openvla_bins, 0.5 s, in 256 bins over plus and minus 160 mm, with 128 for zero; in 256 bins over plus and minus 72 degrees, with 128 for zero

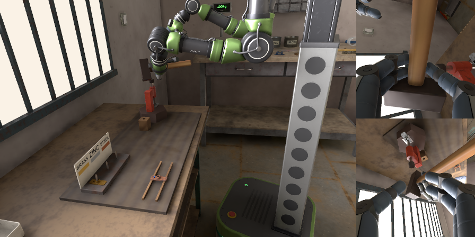R -50 -342 1181, -30 94 -14, 77 15 -62, 29, tips 0 -24 145, 12 23 146, -12 23 146. L -102 -233 1104, -20 -8 98, 17 98 12, 19, tips 0 21 144, 12 -15 146, -12 -15 146. Base. Camera 1300, -6 -91 -42

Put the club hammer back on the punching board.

101 171 110 139 149 132 59 128 128 128 128 128 128 128 128 128 151 155 109 111 156 142 10 128 128 128 128 128 128 128 128 128 128 128 128
